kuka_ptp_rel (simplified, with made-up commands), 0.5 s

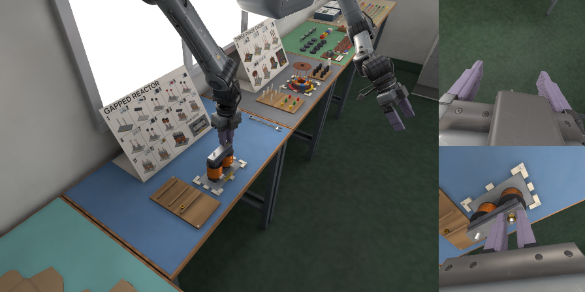R joints -3 102 -66 131 -23 -27 117, 127 -434 138, 0 0 -100, 19 98 0, 19. L joints 34 15 -69 94 19 -75 51, 563 -1 209, 71 1 -71, 0 -100 0, 94. Torso joints 579. Base. Camera 647 -1016 799, -52 54 -66, 73 68 -1

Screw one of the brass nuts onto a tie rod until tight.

R: PTP_REL {A1 -3.05, A2 0.29, A3 2.62, A4 -0.03, A5 0.58, A6 0.25, A7 -62.37}
